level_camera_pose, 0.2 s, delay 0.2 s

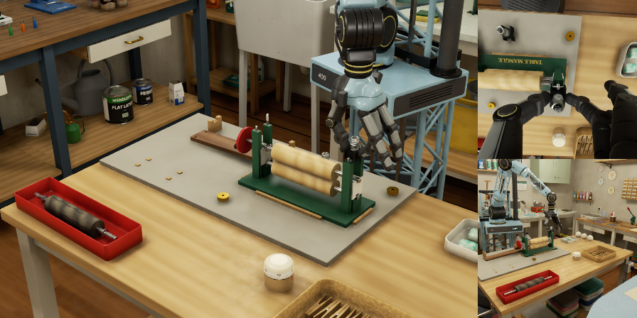R 244 743 1444, 0 100 0, 76 0 -65, 24, tips 0 -24 176, 30 95 176, 0 23 177, -30 107 171. Base. Camera 936, -1 47 88, 100 2 0
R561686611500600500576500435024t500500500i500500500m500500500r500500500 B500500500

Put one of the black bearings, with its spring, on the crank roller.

R561688611501600500575500434009t500513496m500480493r500502500
